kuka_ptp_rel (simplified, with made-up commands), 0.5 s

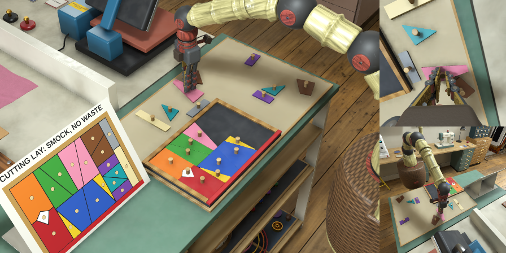R joints -7 47 20 54 0 60 -69, 793 97 46, -1 0 -100, 97 -24 0, 12. Torso joints 243. Base. Camera -300 1231 1354, 50 -52 -69, -73 -69 -1

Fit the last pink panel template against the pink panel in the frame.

PTP_REL {A1 -0.70, A2 -5.15, A3 0.23, A4 3.32, A5 -0.01, A6 1.55, A7 0.69}
GRIP(0.0)
